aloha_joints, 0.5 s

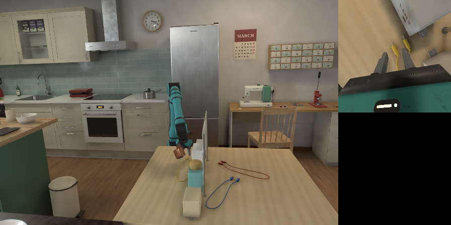R joints 4 10 107 10 80 28, 654 -2 46, -28 20 -94, 58 81 0, 38. Base. Camera 2431 -342 776, -97 12 -22, 13 99 -4
[0.071, 0.170, 1.873, 0.181, 1.399, 0.489, 0.34, 0.000, 0.000, 0.000]

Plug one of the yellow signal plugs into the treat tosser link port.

[0.067, 0.173, 1.893, 0.183, 1.375, 0.488, 0.34, 0.000, 0.000, 0.000]
